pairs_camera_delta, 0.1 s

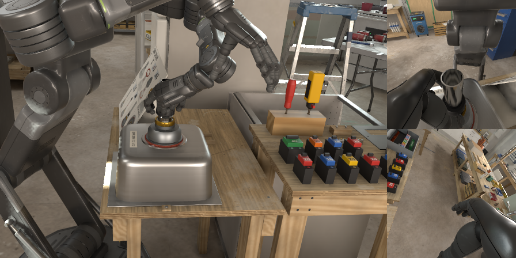R 97 -100 782, -8 91 41, 95 19 -25, 96, tips 15 -12 123, 21 106 124, 4 106 125, -13 107 122, -28 104 102. L -78 -59 1097, -16 55 82, 98 -2 21, 59, tips 15 -10 125, 24 -84 126, 7 -84 125, -10 -41 63, -21 -38 57. Base. Camera 623, 7 -91 -41

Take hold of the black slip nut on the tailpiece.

R: position x=+1 y=+0 z=+1 rotation rx=-0.1 ry=+0.0 rz=+0.0 | L: position x=+2 y=+0 z=+1 rotation rx=+1.5 ry=-23.1 rz=-10.6 thumb thumb_x=+0 thumb_y=+0 thumb_z=+0 index index_x=+0 index_y=+0 index_z=+0 middle middle_x=+0 middle_y=+0 middle_z=+0 ring ring_x=+0 ring_y=+0 ring_z=+2 little little_x=+0 little_y=+0 little_z=+0 | base forward=+0 left=+0 turn_left=+0.0
